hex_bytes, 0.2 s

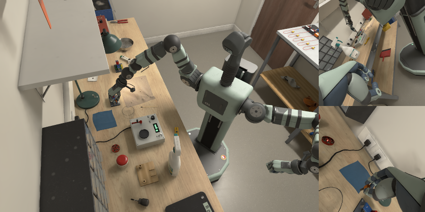R -246 979 813, 0 100 0, -92 0 -40, 4, tips 12 31 104, 21 48 106, 5 46 105, -9 36 48. L 584 1000 390, 0 100 1, 94 0 -35, 6, tips 14 -26 90, 15 -53 92, 5 -36 63, -9 -34 56. Base. Camera 1115, 2 79 62, 100 -2 0

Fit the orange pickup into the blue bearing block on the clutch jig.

5A37CE81D80280C917FFF8008008008008008008008008008008008008037FC7FE800800800ED8800800800800800800800800800800800800800800800
